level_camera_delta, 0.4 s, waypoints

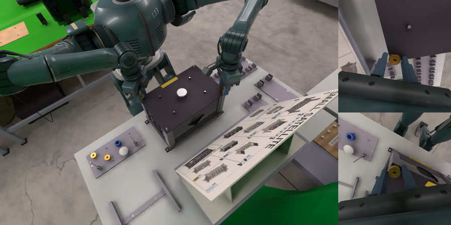R -174 570 442, 0 100 1, 27 -1 96, 32. L 148 570 452, 0 100 0, -19 0 98, 32. Base. Camera 763, -9 84 53, 99 11 0

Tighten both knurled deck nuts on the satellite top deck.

R500500500500402499500 L499501500500401500500 B500500500
